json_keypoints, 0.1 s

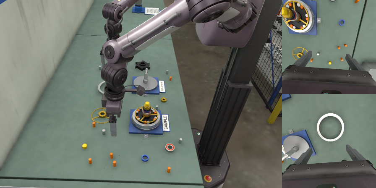R 526 -28 114, 0 0 -100, 99 -17 0, 110. L 465 402 146, 0 0 -100, 0 100 0, 110. Base. Camera 377 1003 762, 0 -78 -62, -100 -4 5
{"right": {"points": [526.7, -28.1, 233.9, 462.3, -17.3, 114.1, 590.5, -38.9, 113.8]}, "left": {"points": [464.8, 402.0, 266.4, 464.6, 466.7, 146.3, 464.6, 336.7, 146.6]}, "base": [0.0, 0.0, 0.000]}

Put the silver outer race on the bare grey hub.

{"right": {"points": [526.0, -27.9, 216.9, 461.7, -17.1, 97.0, 589.9, -38.7, 96.8]}, "left": {"points": [464.4, 401.8, 249.2, 464.3, 466.6, 129.2, 464.3, 336.6, 129.3]}, "base": [-0.2, 0.2, 0.000]}
